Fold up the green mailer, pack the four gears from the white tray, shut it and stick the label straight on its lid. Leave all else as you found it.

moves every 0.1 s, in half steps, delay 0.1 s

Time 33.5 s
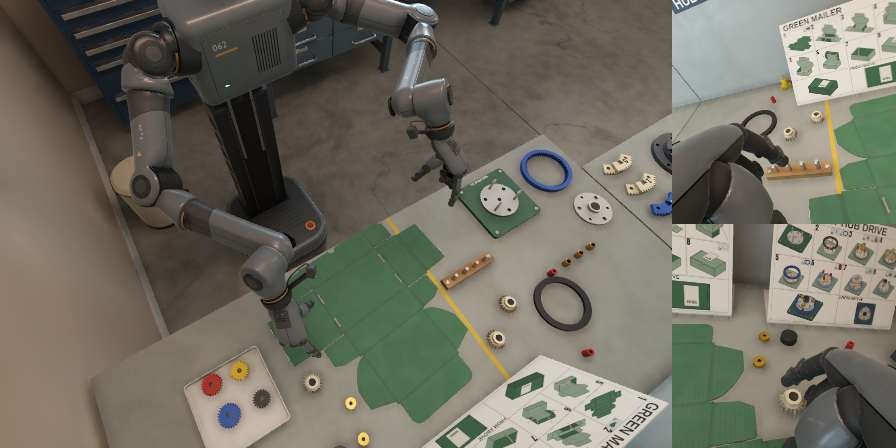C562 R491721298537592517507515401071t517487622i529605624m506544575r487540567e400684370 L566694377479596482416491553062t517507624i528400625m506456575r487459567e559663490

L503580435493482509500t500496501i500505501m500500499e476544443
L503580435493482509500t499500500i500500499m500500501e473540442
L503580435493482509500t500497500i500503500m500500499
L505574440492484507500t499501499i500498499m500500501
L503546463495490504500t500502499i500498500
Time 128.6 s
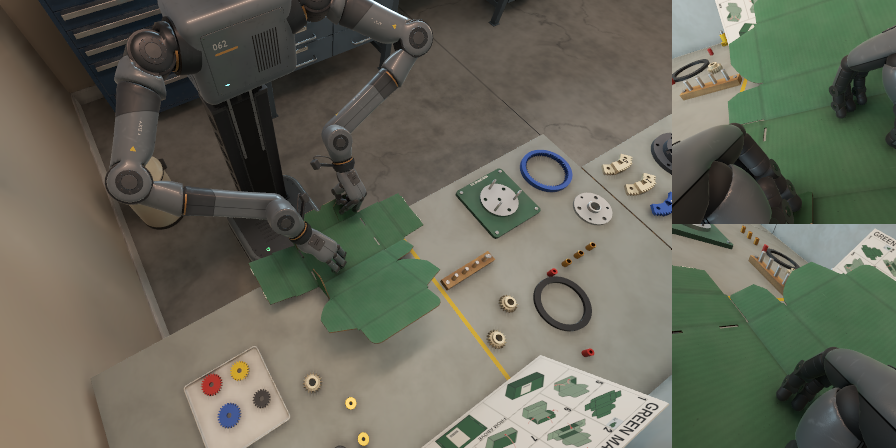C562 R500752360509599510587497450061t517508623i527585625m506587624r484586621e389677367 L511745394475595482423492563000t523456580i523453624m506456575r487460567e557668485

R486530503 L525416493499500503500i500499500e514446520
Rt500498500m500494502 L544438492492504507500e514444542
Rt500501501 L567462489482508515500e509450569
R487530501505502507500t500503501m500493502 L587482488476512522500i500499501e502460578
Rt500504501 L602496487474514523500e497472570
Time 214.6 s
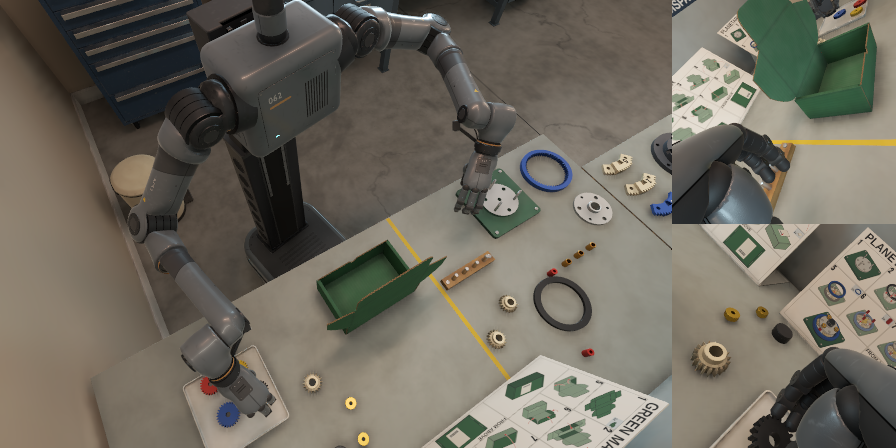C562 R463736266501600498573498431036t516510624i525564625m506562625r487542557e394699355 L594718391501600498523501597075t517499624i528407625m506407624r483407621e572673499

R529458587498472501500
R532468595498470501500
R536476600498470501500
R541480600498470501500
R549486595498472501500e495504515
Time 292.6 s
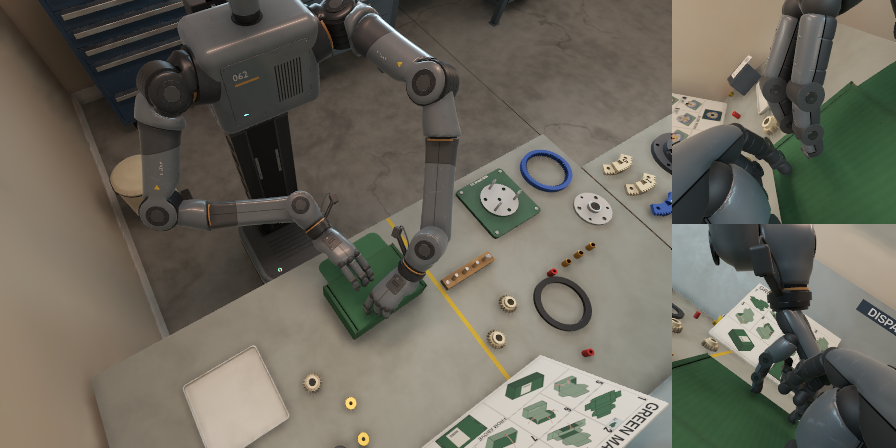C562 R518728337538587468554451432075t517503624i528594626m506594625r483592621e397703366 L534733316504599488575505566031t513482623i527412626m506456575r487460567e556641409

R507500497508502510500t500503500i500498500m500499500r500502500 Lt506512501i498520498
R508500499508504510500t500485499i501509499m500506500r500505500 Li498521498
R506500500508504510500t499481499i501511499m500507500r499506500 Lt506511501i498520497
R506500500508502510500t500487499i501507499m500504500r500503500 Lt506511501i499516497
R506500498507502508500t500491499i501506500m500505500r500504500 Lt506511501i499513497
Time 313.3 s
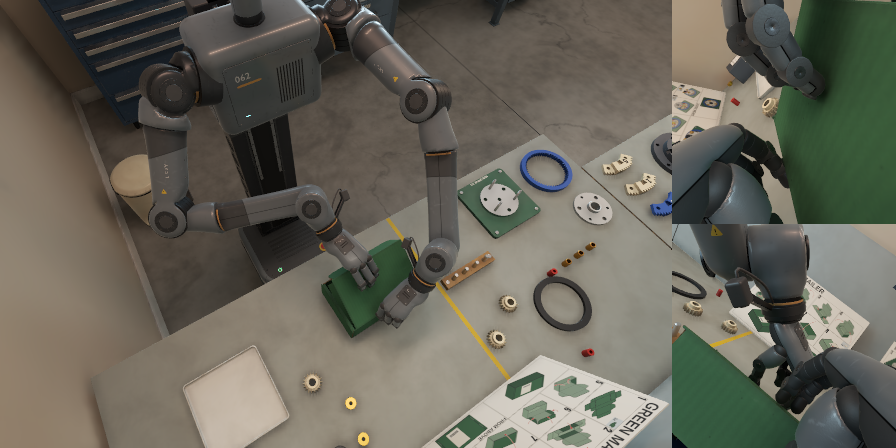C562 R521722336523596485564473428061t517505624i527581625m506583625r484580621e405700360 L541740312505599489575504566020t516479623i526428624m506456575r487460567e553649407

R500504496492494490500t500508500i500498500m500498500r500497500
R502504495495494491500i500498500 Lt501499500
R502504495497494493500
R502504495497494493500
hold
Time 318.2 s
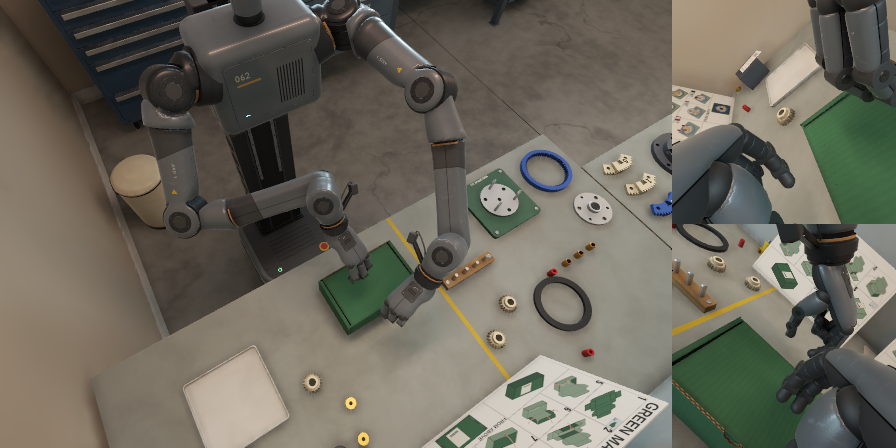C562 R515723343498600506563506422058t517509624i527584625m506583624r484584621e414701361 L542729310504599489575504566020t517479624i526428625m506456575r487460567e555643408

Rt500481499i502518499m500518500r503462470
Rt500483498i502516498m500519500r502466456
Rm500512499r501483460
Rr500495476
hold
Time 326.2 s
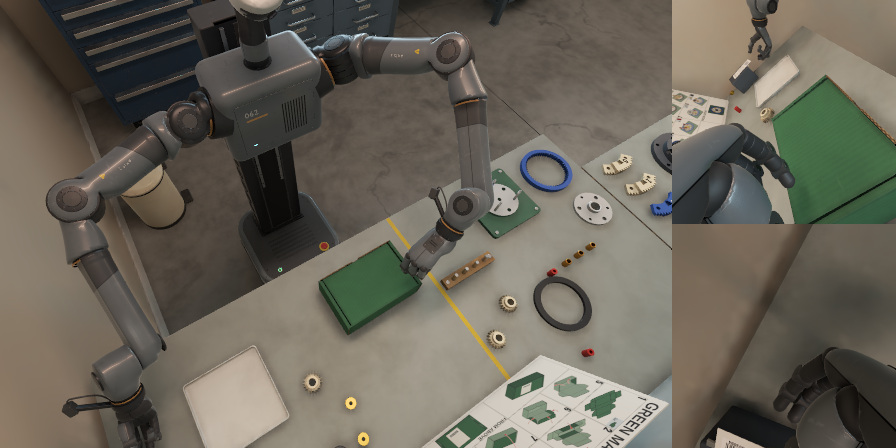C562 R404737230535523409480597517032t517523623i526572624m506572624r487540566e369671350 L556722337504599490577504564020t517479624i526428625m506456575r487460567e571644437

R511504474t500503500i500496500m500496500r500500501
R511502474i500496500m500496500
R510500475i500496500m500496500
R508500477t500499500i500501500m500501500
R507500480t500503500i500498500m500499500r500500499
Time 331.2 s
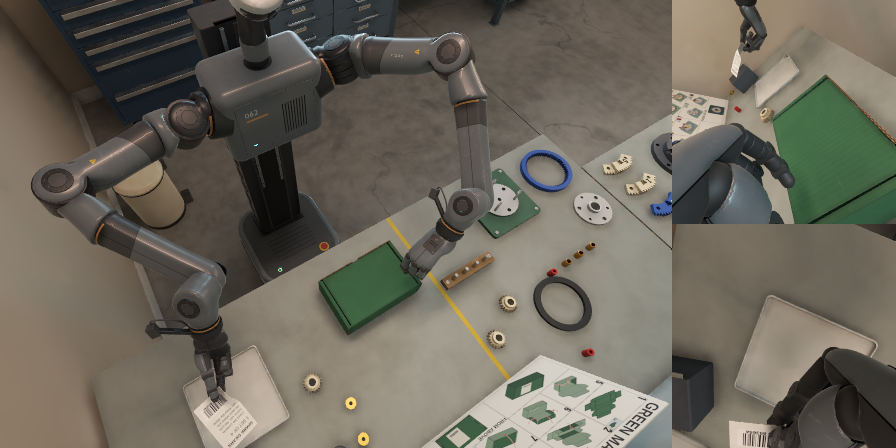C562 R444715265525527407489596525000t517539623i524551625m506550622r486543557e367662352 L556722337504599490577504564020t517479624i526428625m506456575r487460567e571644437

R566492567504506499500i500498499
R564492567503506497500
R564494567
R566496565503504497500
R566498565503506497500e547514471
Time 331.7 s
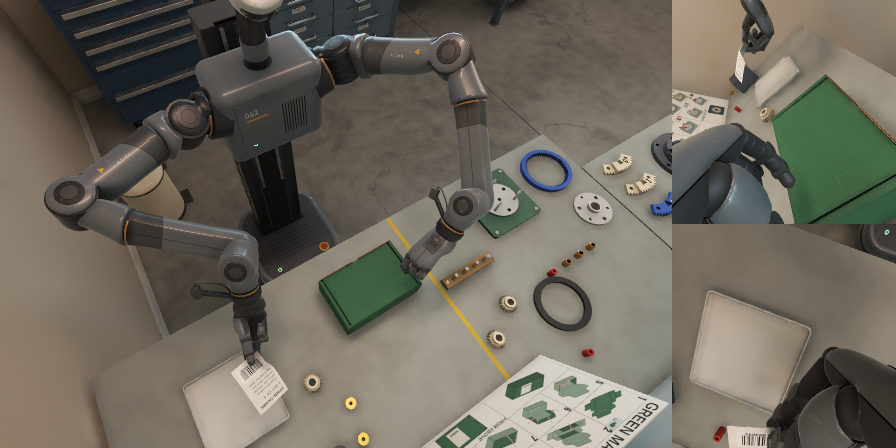C562 R462713283521529407493596528000t517538624i524549624m506550623r486543557e374665346 L556722337504599490577504564020t517479624i526428625m506456575r487460567e571644437

R566500567503506497500e553516471
R566502567502506499500e559520469
R566502567503506497500e564522471
R564502566503506497500e569518473
R564502567503506497500
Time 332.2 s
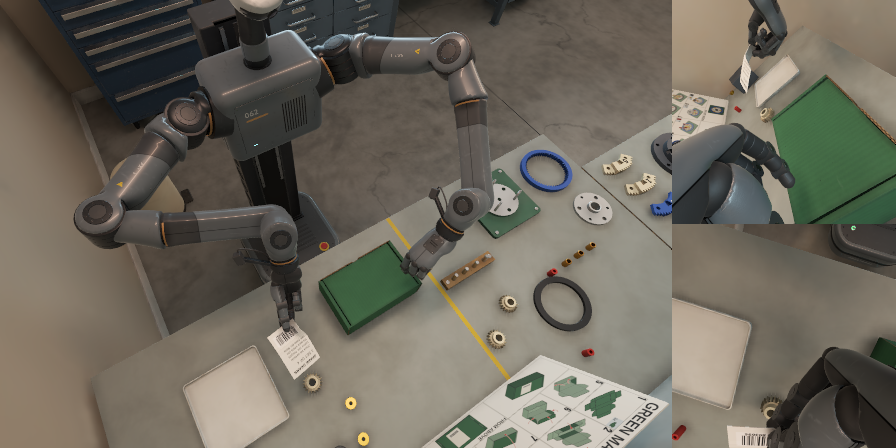C562 R479713301516531406497595531000t517538624i524549624m506550623r486543557e389670339 L556722337504599490577504564020t517479624i526428625m506456575r487460567e571644437

R566502567503506497500
R566502567503504497500t502508498i500501500
R564502567503504497500
R564500567503506497500
R566502567504506499500
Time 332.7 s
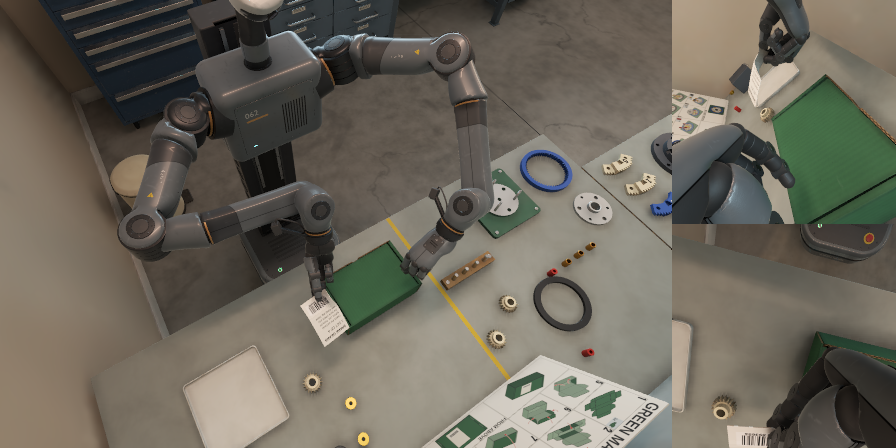C562 R497714319513533407501594534000t517538624i524549624m506550623r486543557e409675334 L556722337504599490577504564020t517479624i526428625m506456575r487460567e570644437

R566502567503506497500
R564502566503504497500e584502513
R561502564501504497500e579478515
R554508556501504497500e568478517
R546514547503504497500
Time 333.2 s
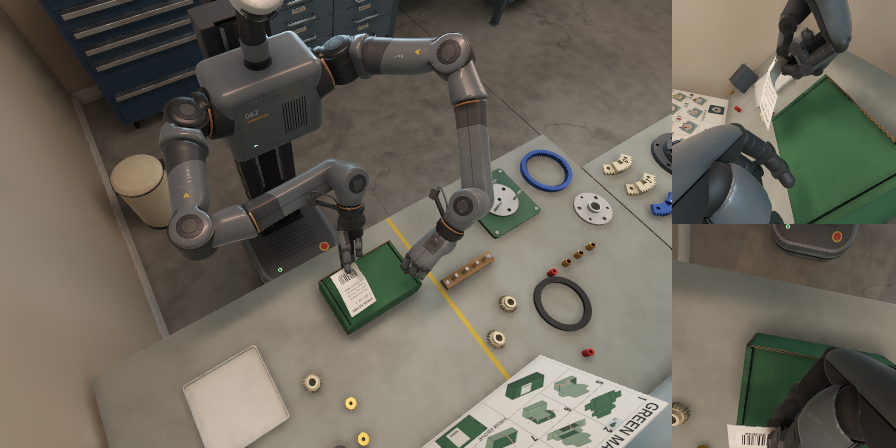C562 R514714336508535407505593536000t517538624i524550625m506550623r486543557e432676337 L556722337504599490577504564020t517479624i526428625m506456575r487460567e571644437

R533524530504502500500
R519532516505500502500
R508538505505498502500
R502538499504498500500
R501534497507498502500
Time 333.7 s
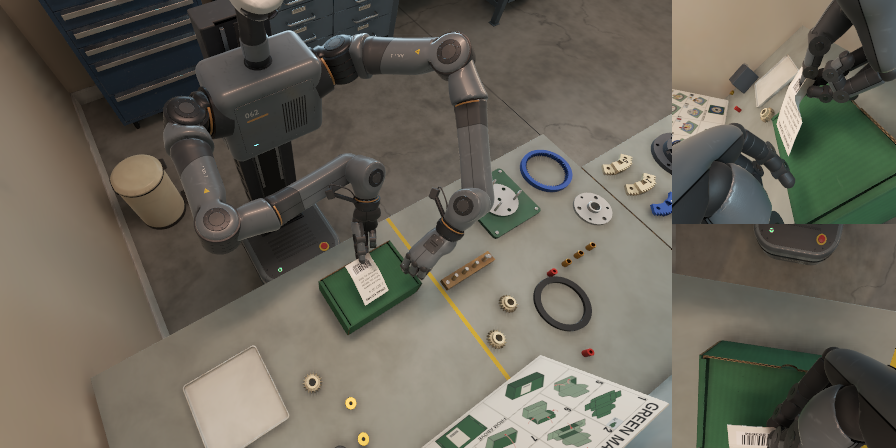C562 R522721344506538408505592539000t517538624i524550625m506550623r486543557e442677340 L556722337504599490577504564020t517479624i526428625m506456575r487460567e571644437

R501530497508498503500
R501530497508498503500
R501526497508498503500
R501514497
hold
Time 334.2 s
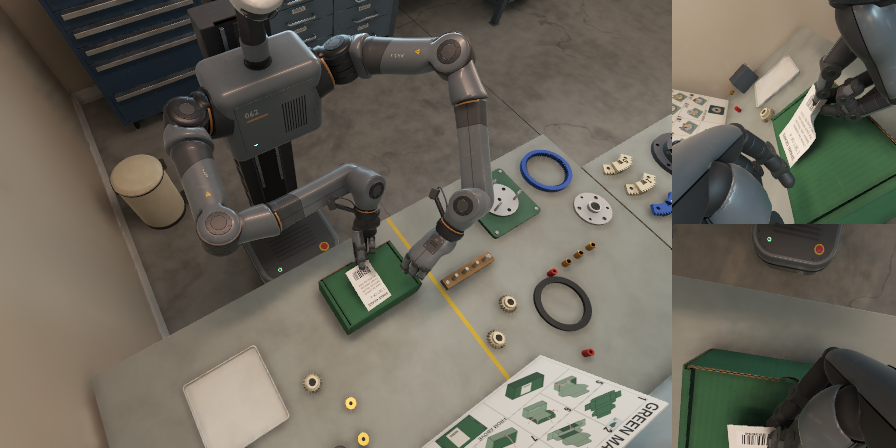C562 R522730343506545411502589545000t517538624i524550625m506550623r486543557e442681340 L556722337504599490577504564020t517479624i526428625m506456575r487460567e571644437

hold
R498500501
R498498501
R500488500
R500476500
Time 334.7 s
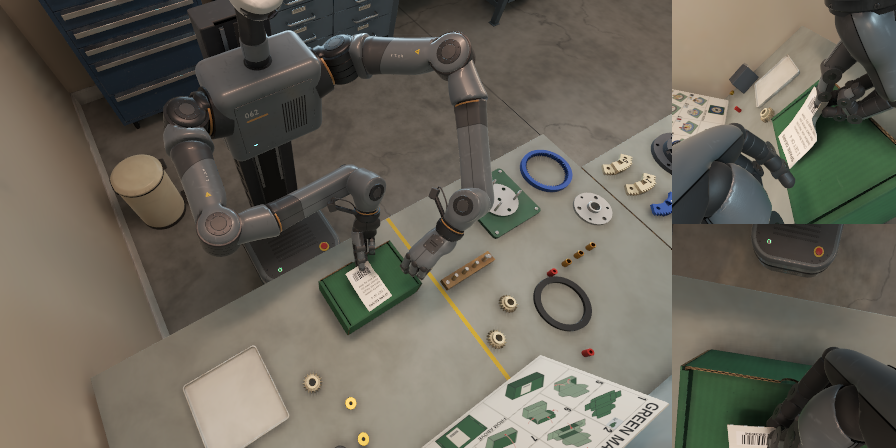C562 R522731343507545411502589545000t517538624i524550625m506550623r486543557e442681340 L556722337504599490577504564020t517479624i526428625m506456575r487460567e571644437

R500468500
R501470502
R504482505500506500500
R507496508500512500500
R507508506
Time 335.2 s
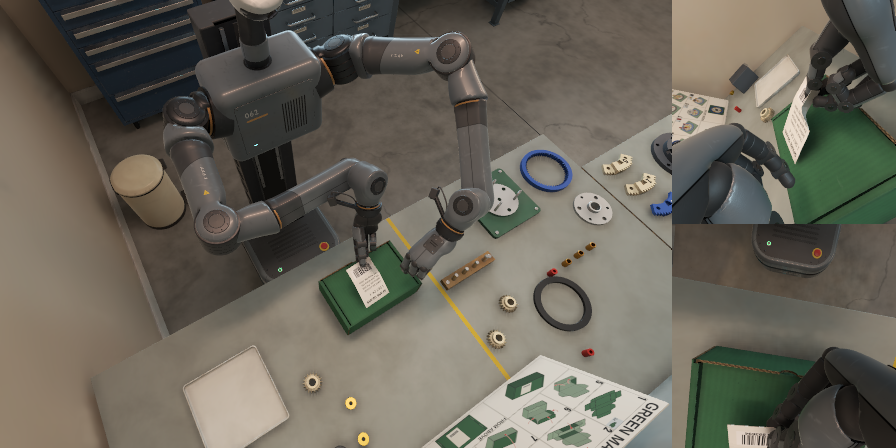C562 R522724343505545411502589545000t517538624i524550625m506550623r486543557e442679340 L556722337504599490577504564020t517479624i526428625m506456575r487460567e571644437

R503516501
R500520500
R497520499
R500520500
R500518500
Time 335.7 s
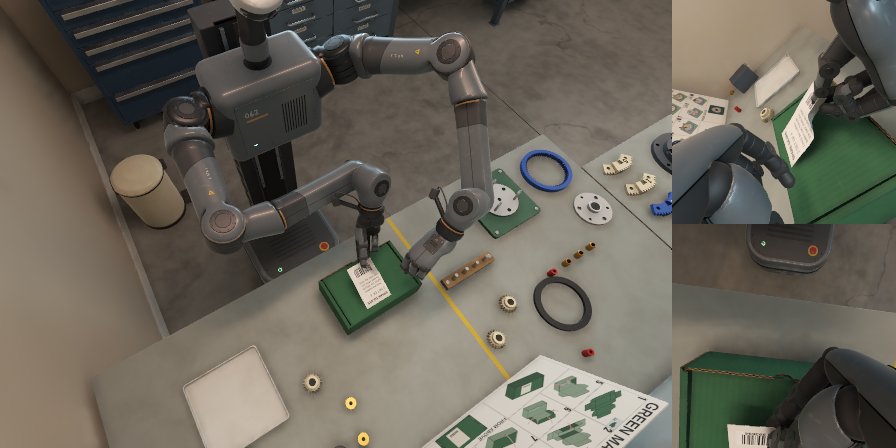C562 R523728344502545411504589545000t517538624i524550625m506550623r486543557e444681341 L556722337504599490577504564020t517479624i526428625m506456575r487460567e571644437

R501510502
R500504500
hold
hold
L467504476506498504500t500499500
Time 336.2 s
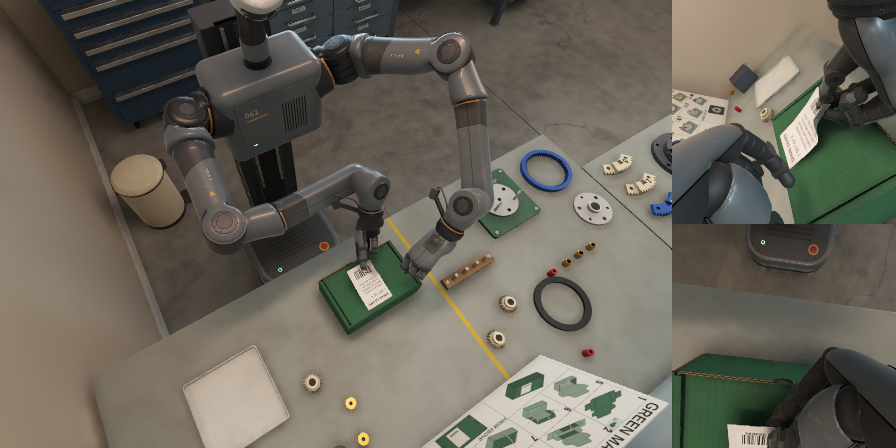C562 R523731344502545411504589545000t517538624i524550625m506550623r486543557e444682342 L556722337504599490577504564020t517479624i526428625m506456575r487460567e571644437

L435508452514496509500i500502500
L422512442517496511500t501495499i500504499r500500499
R497500497 L427514444516496509500t500499500i500502500r500501500
L440518456512496508500t500496500i500502500r500500499
L456522468509498507500t500493499i499506499m500500498r500500498
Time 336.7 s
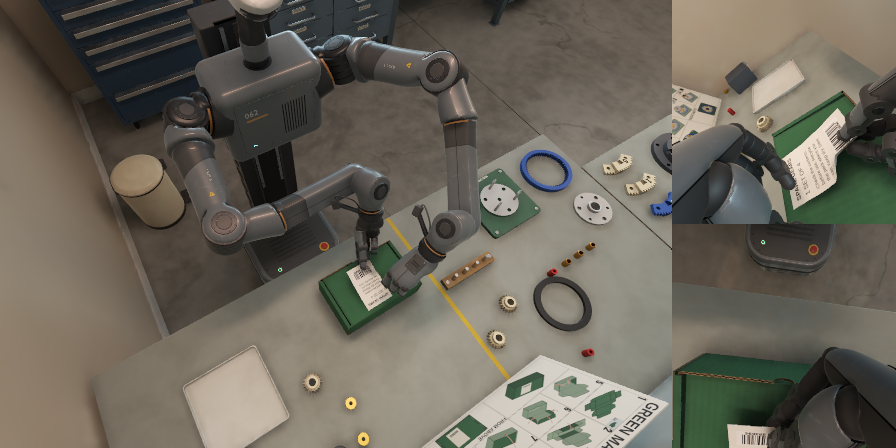C562 R523731344502545411504589545000t517538624i524550625m506550623r486543557e444682342 L541725327497600501575502566016t517476623i526431624m506456575r487460566e563647422

L471524481t500501500i500499500m500500501r500499500
L485526489m500500501r500500501
L494526496i500496501m500500501
L496524500
L499520503
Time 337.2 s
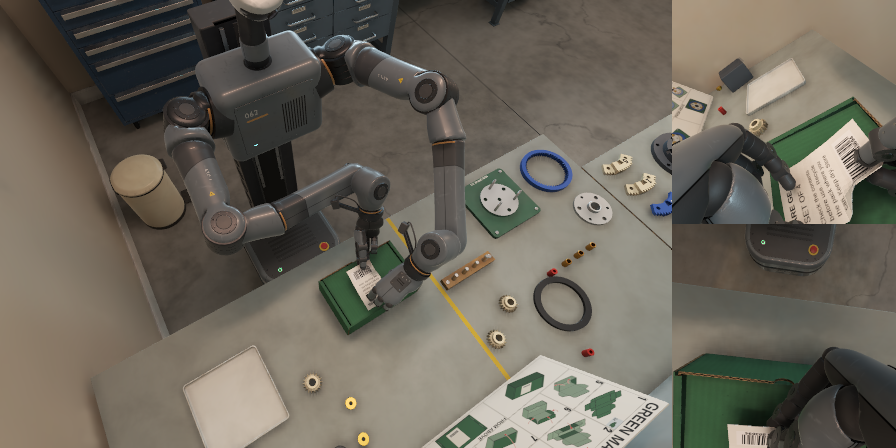C562 R523731344502545411504589545000t517538624i524550625m506550623r486543557e444682342 L533731322493600506574501567016t517476623i526431625m506456575r487460567e559652415

L500516500
L503514501
Rt502509497i500499499m500497498
Rt502510497m500496498
Rt502511496i500498499
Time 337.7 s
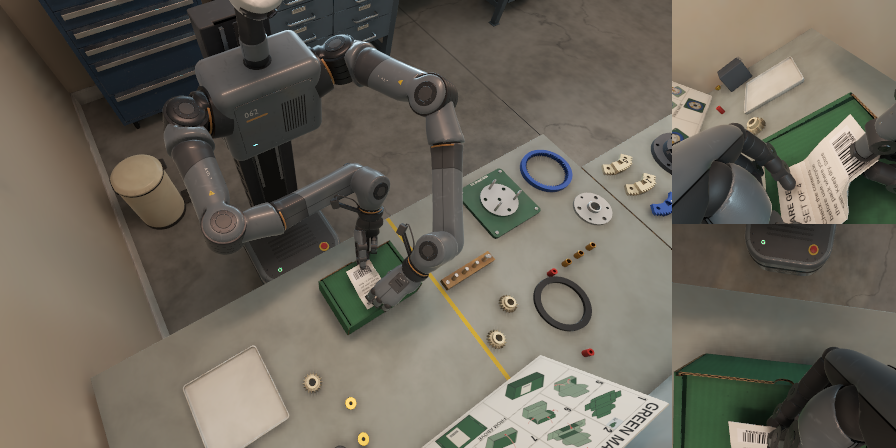C562 R523731344502545411504589545000t517539624i524550625m506550623r486543557e444682342 L533734322493600505574502567017t517477623i526431625m506456575r487460567e559654415

Rt502508497m500497498
Rt501503499i500499500m500499499
R502498499t500499500i500501500m500501500
R502496499t500499500i500502501m500502500
R502496499m500501500
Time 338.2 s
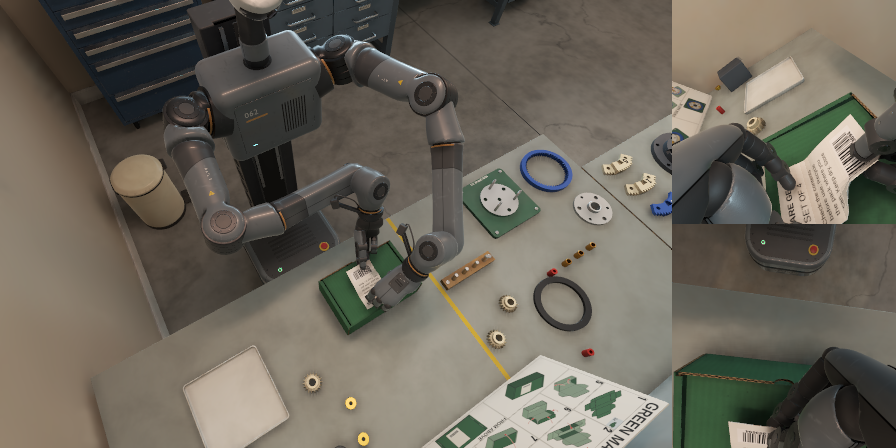C562 R523731344502545411504589545000t516538624i524550625m506551623r486543557e444682342 L533734322493600505574502567017t517477623i526431625m506456575r487460567e559654415

R500496500i500502501m500501500
Rt500498500i500504501m500502500
R501498502t500492500i501512500m500510501r500499503
R503496501t500491500i502517498m500514501r500498506
R501498502t500494500i501514497m500515501r500497507
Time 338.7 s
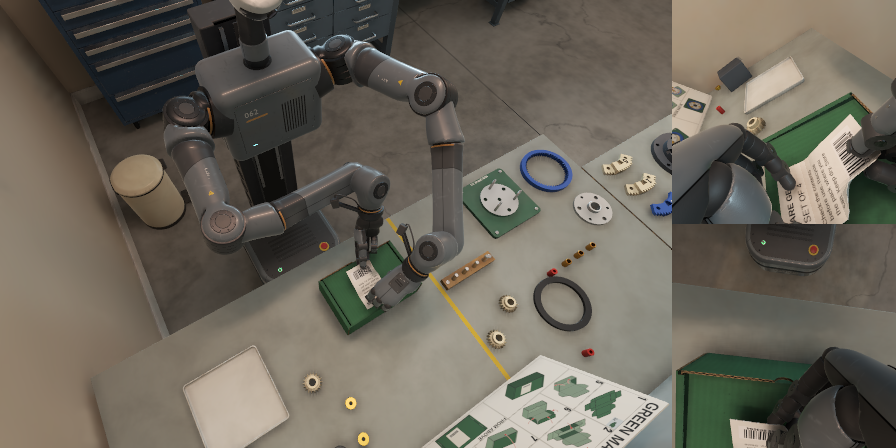C562 R523730344502545411504589545004t516535624i524556626m506556623r486543557e444681342 L533734322493600505574502567017t517477623i526431625m506456575r487460567e559654415

R500500504i501510496m500511501r500499506
R498500505r500500504 Lt499499501i500498501
R498502507i500502499
R496502512i500497499
R494502517i501507501m500501500r500500501
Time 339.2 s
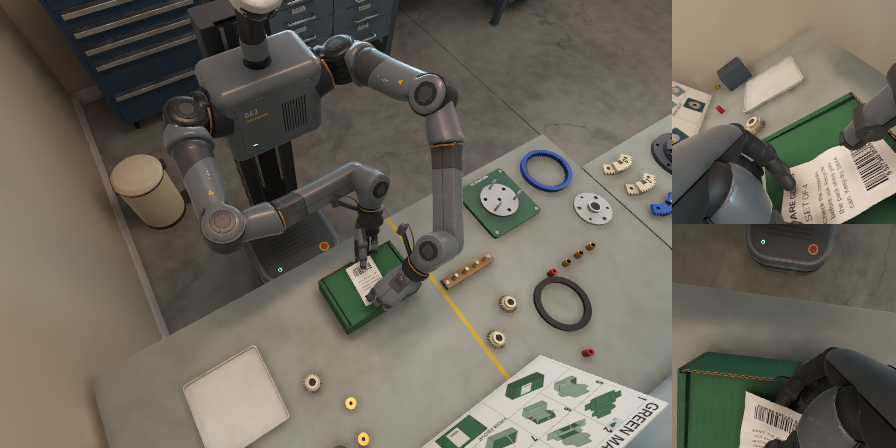C562 R523729344502545411505589545026t516529624i526572622m506570624r487541566e444681341 L533733322493600505574501567017t518477624i525432625m506456575r487460567e559654415

R493502520i501506502m500496500
R491502521i500505502 Lt498499499i500497500
R493502520m500499500
R495502515t501508498i500496500m500499499r500500499 Lt498499499
R496502512t502519494i499491499m500494497r500500497 L502512499
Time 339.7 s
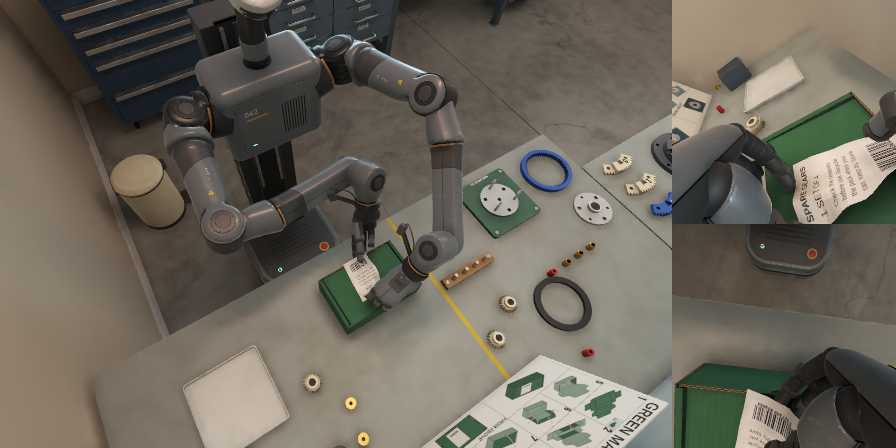C562 R521729349502545411504589545027t516529624i526577625m506567624r487541567e444682342 L533734322493600505574502567018t517477624i526430625m506456575r487460567e559654415

R491500510t503522492i499489498m500491496e499492498
R472490500t501510497i500495499m500496499r500500497e482470488 L502512499
R452478486t500502500i500498500m500498500r500500498e459458477 Li500499501
R443474475t499493503m500502502r500500499
R441476465t499485504i500500501m500505502r500500502 Lt499499500i500500501
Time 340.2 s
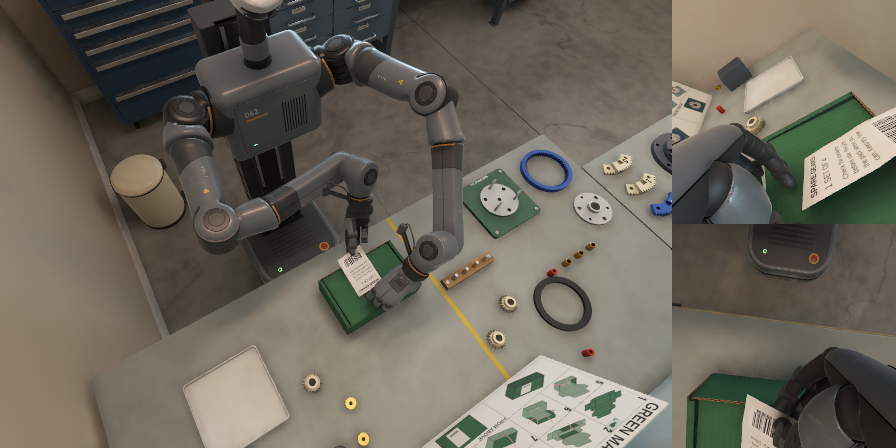C562 R515727351502545411504589545001t518547618i525568623m506561622r487541563e440677339 L533734322493600505574502567017t517477623i526430625m506456575r487460567e559654415

R443478453t499477505i500504501m500510503r500500504 Li500499500
R444480442t499484504i500500501m500505502
R443482436t499486502i500505501m500508501
R444482432t500496500i500501500m500502500 Lt501500500
R445482429t500493500i501507500m500506500
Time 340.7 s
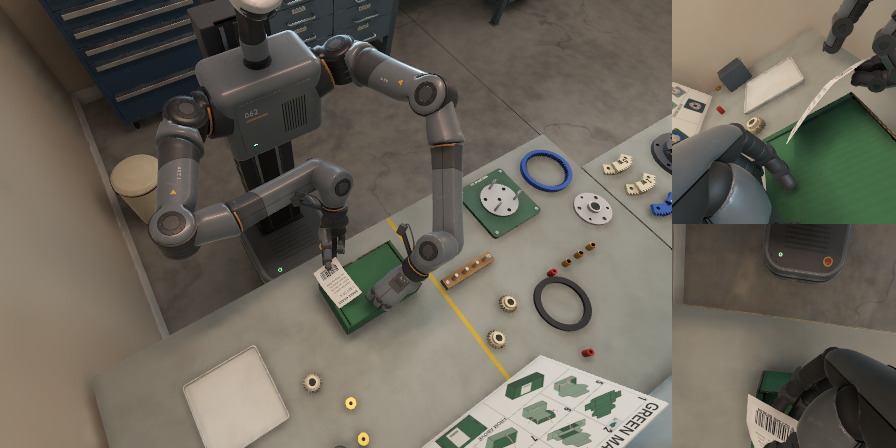C562 R499720338502545411504589545028t517525624i526570625m506569625r487541566e420672334 L533734322493600505574502567016t516476623i526431625m506456575r487460567e559654415

R445482429t500499500i500501500m500500499
R444482427t500495500i501507500m500505500
R445482429t500498500i500503500m500502500
R445484429501502502500t500493500i501509499m500507500 Lt502500500
R449484434t500492500i501510499m500508500
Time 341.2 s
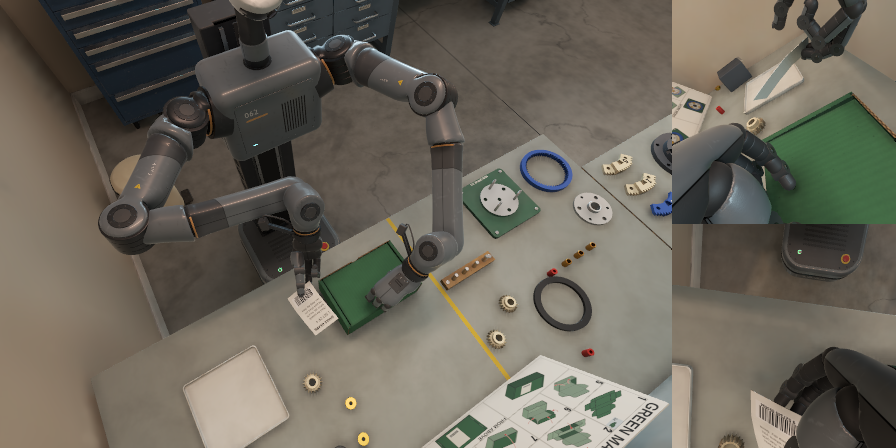C562 R484715319502545411504589545041t517519624i526577625m506575625r487541566e399668336 L533734322493600505574502567016t516476623i526431625m506456575r487460567e559654415

R468490456i501509499 Lt502500501
R490498485500500500500
Rm500501500 Lt502500501
Ri500499500
Lt501501500
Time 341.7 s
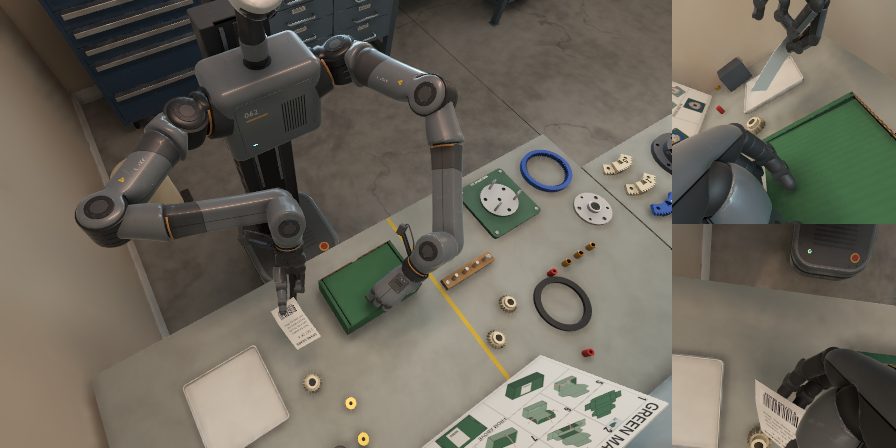C562 R476713310502545411504589545057t517511624i527588624m506583625r487541566e391665338 L533734322493600505574502567016t517476624i526430625m506456575r487460567e559654414

Ri500497501 Lt501502500
R500502496i500497501
R502502495i500497501 Lt501502500
Ri500497500
hold
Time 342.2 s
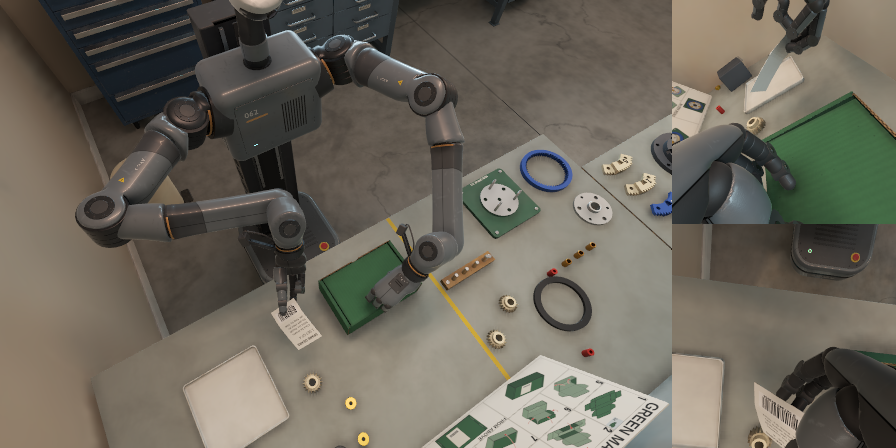C562 R476713310502545411504589545056t517511624i527584625m506583625r487541566e391665338 L533734322493600505574502567016t517476624i526431625m506456575r487460567e559654414

Ri500498500
hold
hold
hold
Lt501502501
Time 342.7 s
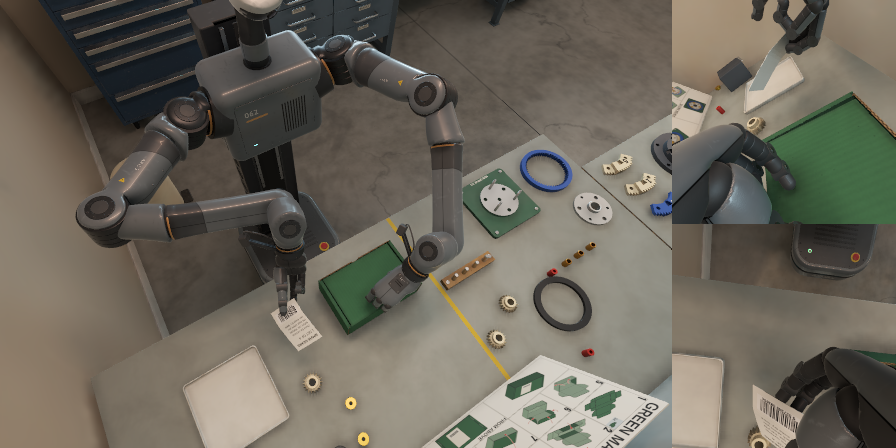C562 R477713310502545411504589545055t517511624i527582625m506583625r487541566e391665338 L533734322493600505574502567017t517476623i526431625m506456575r487460567e559654414

hold
Ri500501500 L507502502
L513490501t501503501i500498501
L525480499497500499500t500503500
L537476496495502498500t499501500
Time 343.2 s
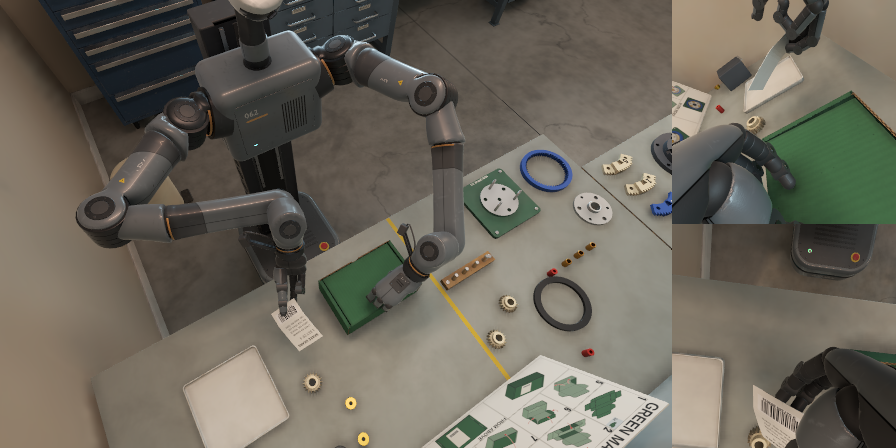C562 R477713310502545411504589545055t517511624i527582625m506583625r487541566e391665338 L534733322494600505574501567019t518478624i526429625m506456575r487460567e560654415

L551482498494504496500t499500499i500500499
L559490499492504495500t499499499i500501499
L566500498492504497500t500500499i500500499
L566510498495502498500
Ri500500499 L555520503
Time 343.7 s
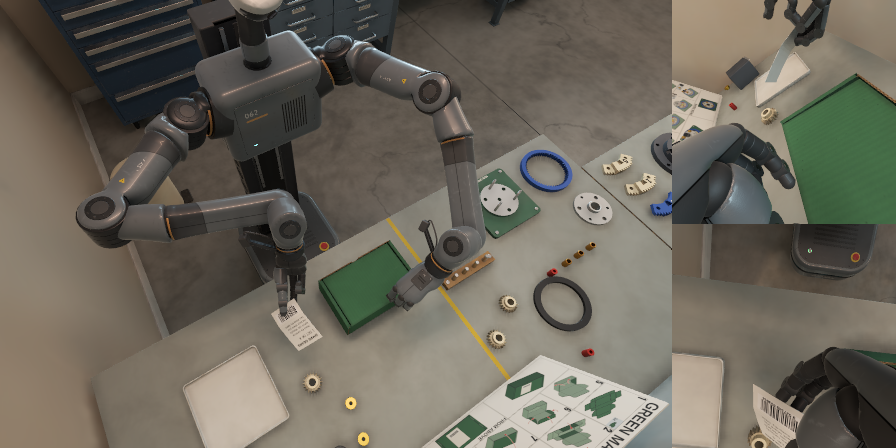C562 R477713310502545411504589545055t517511624i527582625m506583625r487541566e391665338 L548729321497600499576503565019t517478623i526429625m506456575r487460567e562655417

L543528505
L526534507
Ri500501500 L512538508
L502536512
L495530515e504498505
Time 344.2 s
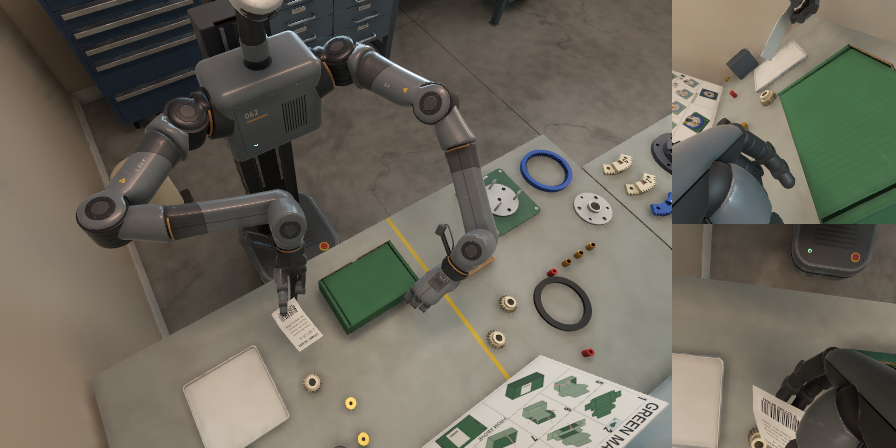C562 R477713310502545411504589545055t517511624i527582624m506583625r487541566e391665338 L558737322497600498576503565020t517479623i526429625m506456575r487460567e563663417

Ri500500501 L493522520500498500500e509492512
L493514522499494498500
L495510526500488500500
L495504526500484500500
L494502528500480500500t500500501
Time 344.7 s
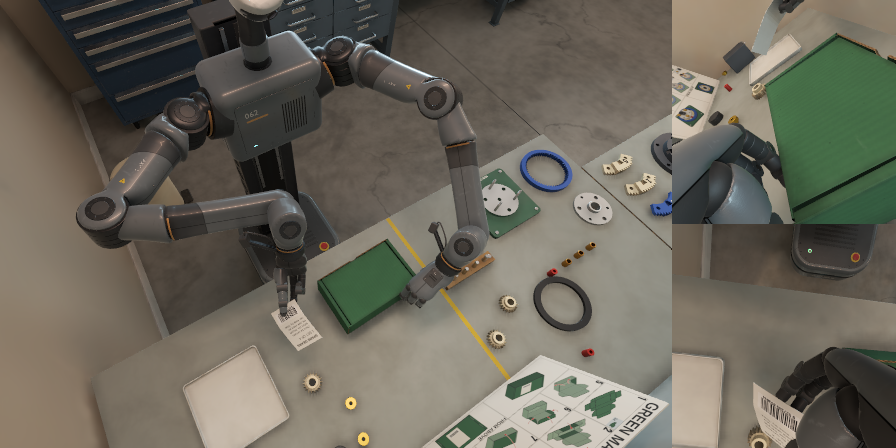C562 R477713310502545411504589545055t517511624i527583625m506583625r487541566e391665338 L557743327498600498573503568020t517479623i526429625m506456575r487460567e566661421

L494500528500480500500
L494500528500482500500
L496498527500482500500
L494500528500482500500
Ri500499499 L491500527500482500500
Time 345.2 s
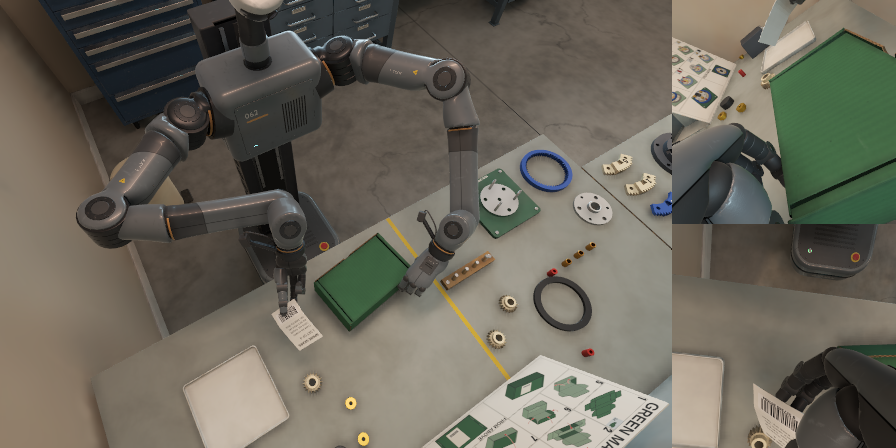C562 R477713310502545411504589545055t517511624i527583625m506583625r487541566e391665338 L556743334498600498560503580020t516479624i526429625m506456575r487460567e570654430

L490500525500482500500
L490500525500480500500
L489500526500480500500
L489500526500482500500t501500499
L488500524500482500500
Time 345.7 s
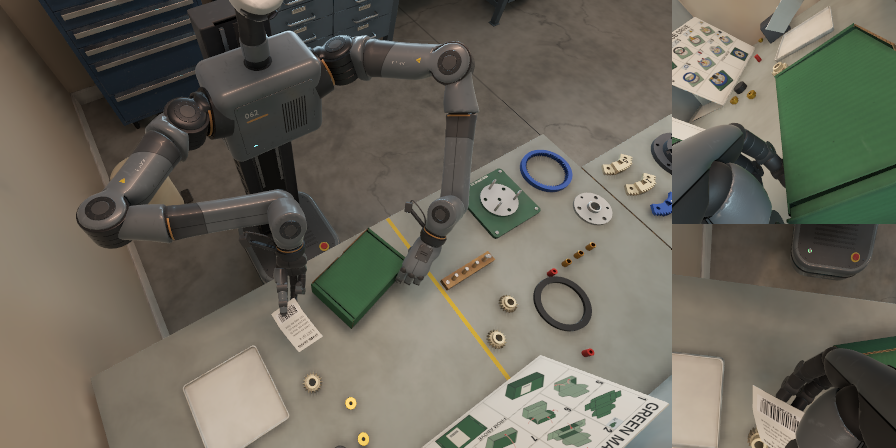C562 R477713310502545411504589545055t517511624i527582624m506583625r487541566e391665338 L553743341499600498545503589020t516479624i526429625m506456575r487460567e572649437

Ri500501501 L488498524500482500500
L485500523500482500500
L485498523500482500500
L485498523500482500500
L484498521500482500500
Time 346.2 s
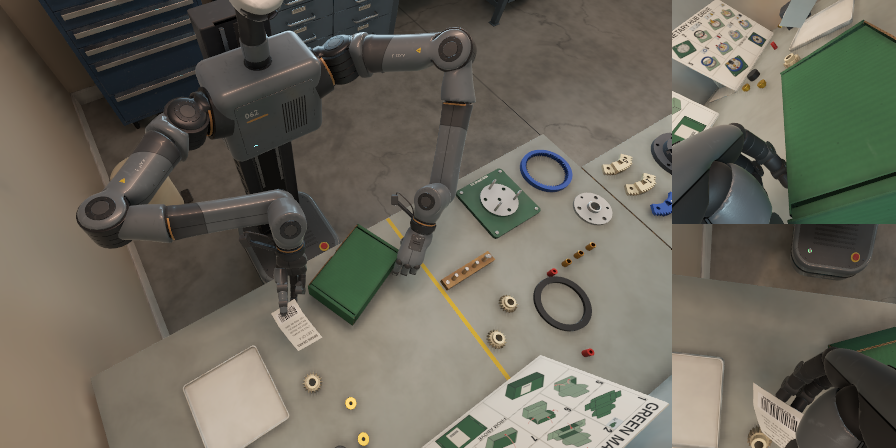C562 R477713310502545411504589545055t517511624i527583625m506583625r487541566e391665338 L550743348499600497529503596020t517479623i526429625m506456575r487460567e572643441

L494492513500488500500
L507482502502494499500t500500501
Ri500499500 L515468494
L512456491
L509450490
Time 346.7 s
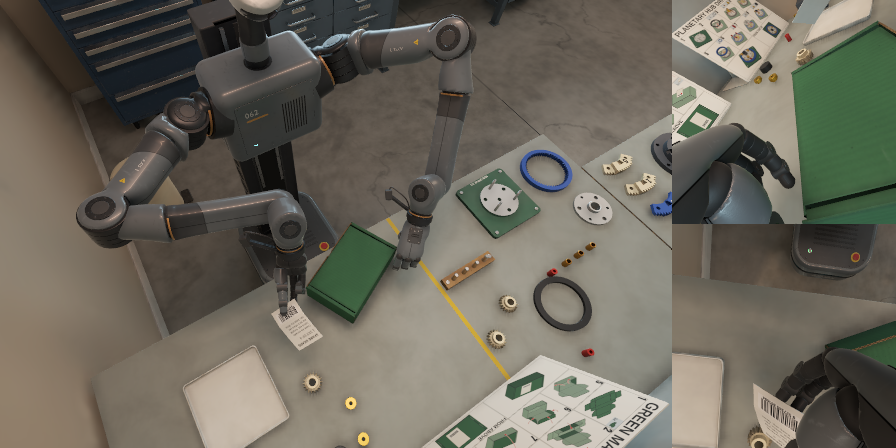C562 R477713310502545411504589545055t517511624i527583625m506583625r487541566e391665338 L550739350499600498520503598020t517479624i526429625m506456575r487460567e569637443

Ri500500499 L504448488
L502458482505506509500
L498468473511514517500t500499499i500501500
L496480467514516525500e511536474
L494486462514518527500t500499500e514550465
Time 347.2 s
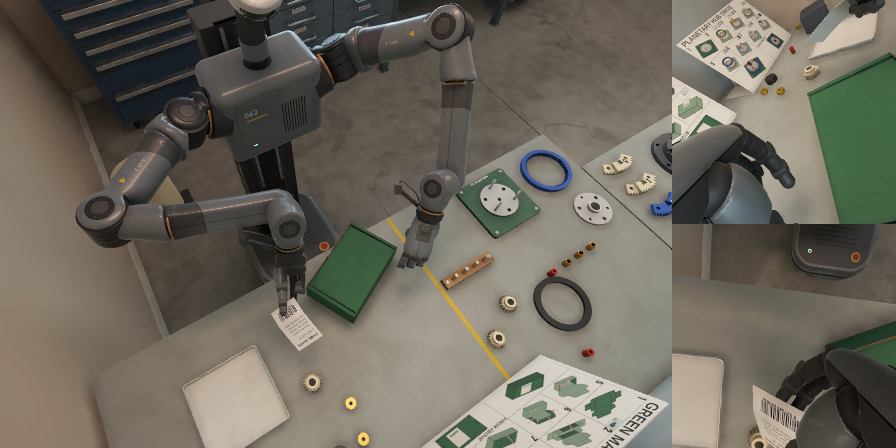C562 R477713310502545411504589545055t517511624i527582624m506583625r487541566e391665338 L550727346493600502525500597020t517479624i526429625m506456575r487460567e566632442

L496490461515518528500t500496500i500502500e508554454
L491490459515518528500t499500500i500500501e500556444
Ri500500501 L489490459514518527500t500496499i500504499e495560442
L489490461514518527500t500501500i500501500e489566438
L493494475511512517500e490550452
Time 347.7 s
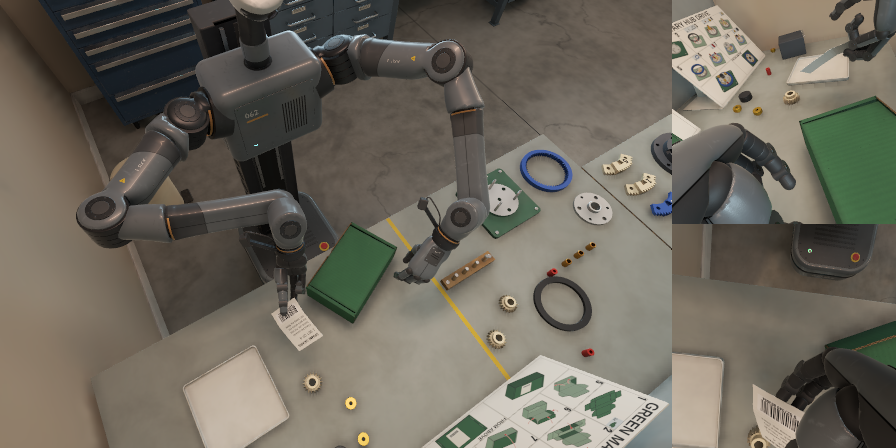C562 R477713310502545411504589545055t517511624i527583624m506583625r487541566e391665338 L547724336470594518542495591016t517476623i526431625m506456575r487460567e567646429

L498498490505504507500i500498501
L500498500i500499500
hold
hold
hold
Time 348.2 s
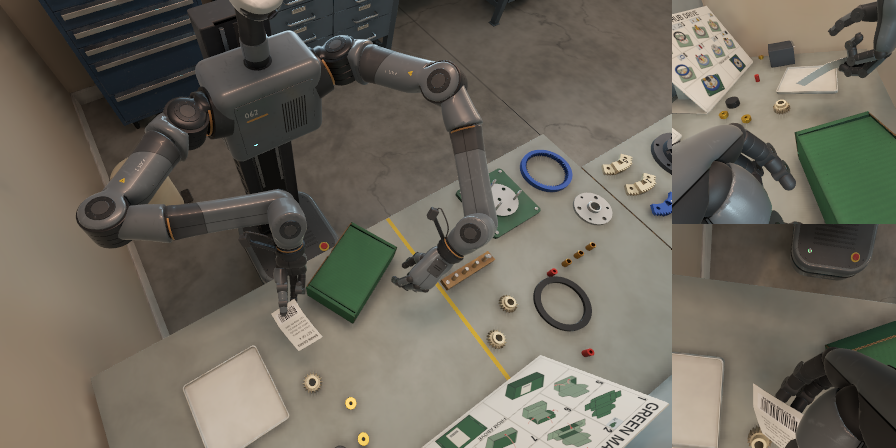C562 R477713310502545411504589545055t517511624i527582625m506583625r487541566e391665338 L546723333464590525547495588017t517477623i526431625m506456575r487460567e566652424

hold
hold
Ri500500499
R509496512497496503500
R527488532493488509500
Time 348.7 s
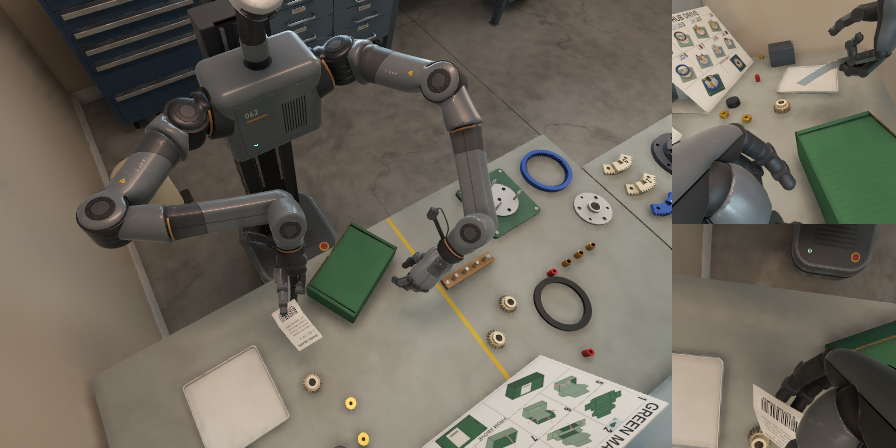C562 R477713310502545411504589545055t517511624i527582625m506583625r487541566e391665338 L546723333464590524547495588017t517477623i526431625m506456575r487460567e566652424

R544482547491482514500e557492487
R551480553489480517500
R551480553489478515500
R548482552489478515500 L500500500
R546484553489480515500i500500501
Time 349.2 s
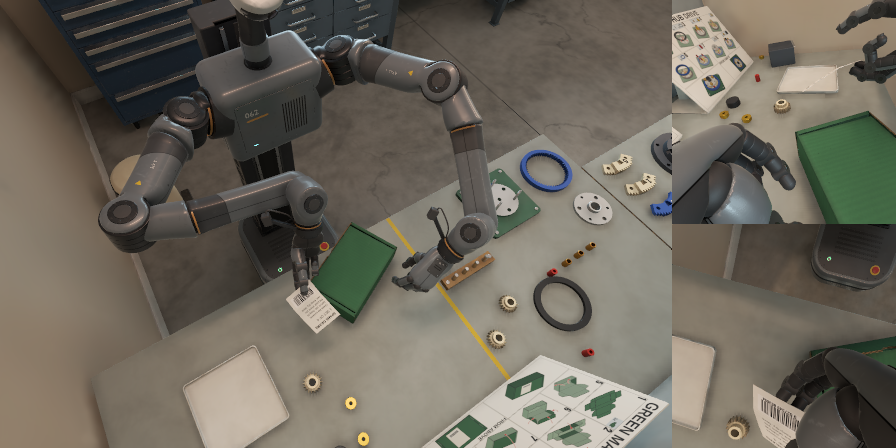C562 R488709321511538408487592537055t517511624i527582624m506583625r487541566e404664335 L546723333464590524547495588017t517477623i526431625m506456575r487460567e566652424

R545490551489480515500e569474501
R547494550489480515500e572452509
R547500550489480517500e574446514
R547502550489480517500e574448519
R544504547489480515500e571456524
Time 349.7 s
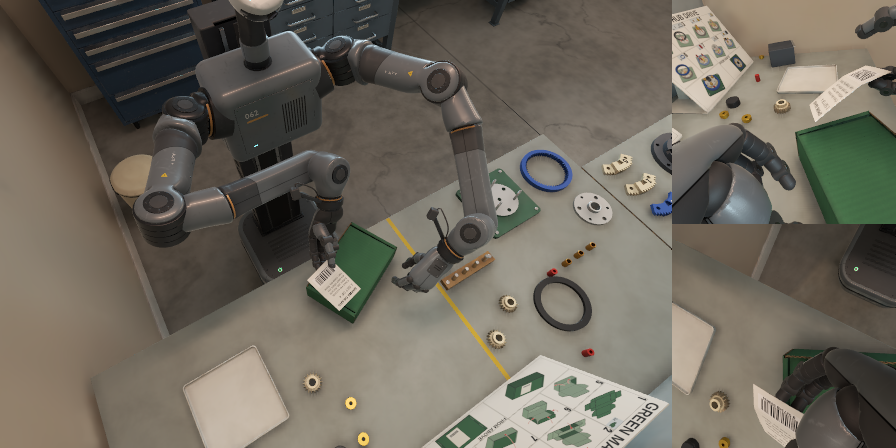C562 R501706335523531408467592522055t517511624i527582625m506583625r487541566e424656336 L546723333464590525547495588017t517477623i526431625m506456575r487460567e566652424

R541508546491480514500e566460528
R537510541491480514500e563470529
R530514533492484512500e549488522
R521522522496492506500
R511528513i500500499
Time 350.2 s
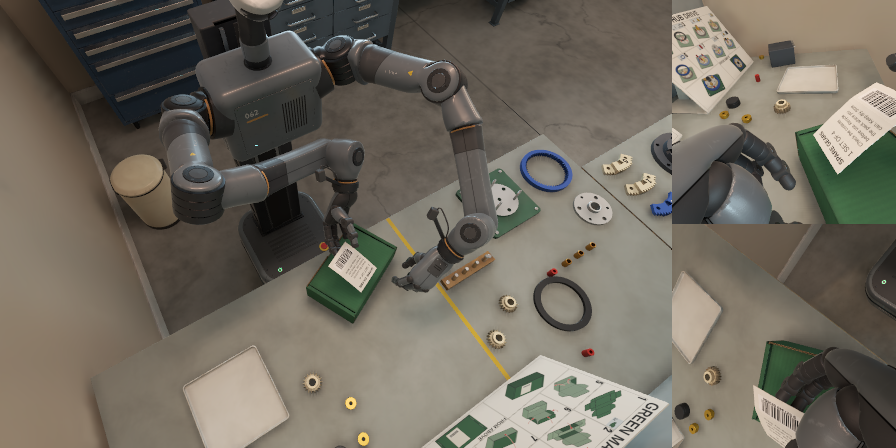C562 R512709347535526410452588506055t517511624i527582625m506583625r487541566e441647343 L546723333464590524547495588017t517477623i526431625m506456575r487460567e566652424

R504532505
R500528500500498500500
R498516501
hold
hold
